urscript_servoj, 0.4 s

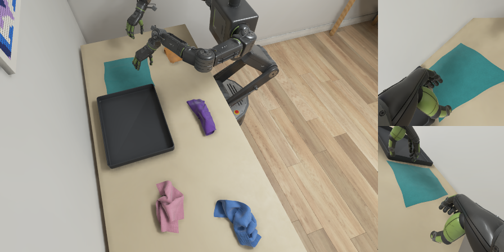R joints 107 57 -107 97 93 -42 12, 566 -226 876, 9 11 -99, 86 49 13, 60, tips 15 10 125, 21 84 126, 4 84 125, -13 84 122, -28 87 109. L joints 101 26 -96 90 67 -69 64, 586 60 879, 1 -1 -100, -99 10 -1, 62, tips 15 -9 124, 21 -86 125, 4 -86 125, -12 -86 122, -27 -87 110. Torso joints 264. Base. Camera 675 1098 1835, -18 -49 -85, -94 33 0
servoj([1.8714, 0.9950, -1.8733, 1.6890, 1.6300, -0.7276, 0.2043]) # right
rq_move(96) # right
set_thumb([0.015, 0.010, 0.125]) # right
set_index([0.021, 0.084, 0.126]) # right
set_middle([0.004, 0.084, 0.125]) # right
set_ring([-0.013, 0.084, 0.122]) # right
set_little([-0.028, 0.087, 0.109]) # right
servoj([1.7588, 0.4550, -1.6719, 1.5622, 1.1648, -1.2072, 1.1132]) # left
rq_move(90) # left
set_thumb([0.015, -0.009, 0.124]) # left
set_index([0.021, -0.086, 0.125]) # left
set_middle([0.004, -0.086, 0.125]) # left
set_ring([-0.012, -0.086, 0.122]) # left
set_little([-0.027, -0.087, 0.110]) # left
set_torso([0.264])
set_base([0.000, 0.000, 0.0000])

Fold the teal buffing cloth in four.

servoj([1.8731, 0.7651, -1.9181, 1.5661, 1.3906, -0.7994, 0.6850]) # right
rq_move(91) # right
set_thumb([0.015, 0.008, 0.125]) # right
set_index([0.021, 0.085, 0.126]) # right
set_middle([0.004, 0.085, 0.125]) # right
set_ring([-0.013, 0.085, 0.122]) # right
set_little([-0.028, 0.088, 0.109]) # right
servoj([1.7133, 0.4184, -1.6633, 1.3623, 1.1695, -1.1415, 0.9773]) # left
rq_move(91) # left
set_thumb([0.015, -0.008, 0.124]) # left
set_index([0.021, -0.085, 0.125]) # left
set_ring([-0.012, -0.087, 0.122]) # left
set_little([-0.028, -0.088, 0.110]) # left
set_base([0.000, 0.000, 0.0001])
